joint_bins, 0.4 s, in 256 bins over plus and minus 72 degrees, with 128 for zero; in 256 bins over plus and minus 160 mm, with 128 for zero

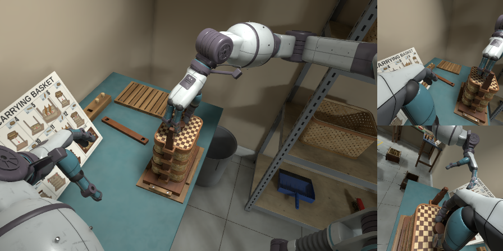R joints 65 53 -56 116 76 -64 -9, 598 -129 229, 0 0 -100, 46 89 0, 25, tips 21 35 153, 34 82 155, 9 78 155. L joints 75 39 -57 74 110 -75 -17, 742 134 256, -47 -35 -81, -61 80 0, 119, tips 21 26 145, 30 -142 146, 5 -143 148. Torso joints 541. Base. Camera 487 456 795, 10 -71 -69, -95 -28 15

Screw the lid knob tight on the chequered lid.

128 128 128 129 125 128 133 13 129 139 125 128 122 127 127 125 126 128 128 128 128 128 128 128 255 128 128 128 128 128 128 128 128 128 128 128 128 128
